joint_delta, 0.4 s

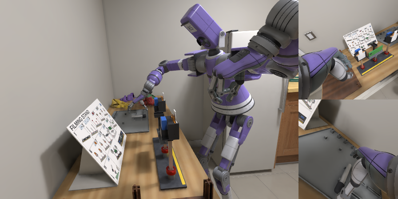R joints 103 82 -108 113 37 -48 76, 459 -394 871, 0 1 -100, 94 -33 -1, 96, tips 15 -25 116, 21 118 117, 4 119 118, -12 119 114. L joints 115 62 -59 49 104 -95 -33, 532 452 1160, -13 -22 -97, -86 51 0, 13, tips 15 -33 124, 24 -60 126, 6 -61 125, -10 -40 66. Torso joints 451. Base. Camera 914 755 1283, -42 -87 -25, -89 45 -6

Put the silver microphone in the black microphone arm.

R479495495485465506534500t500499500i500499500m500499500r500500500 L500500500500500500500499i500499500r500500500 B500500500
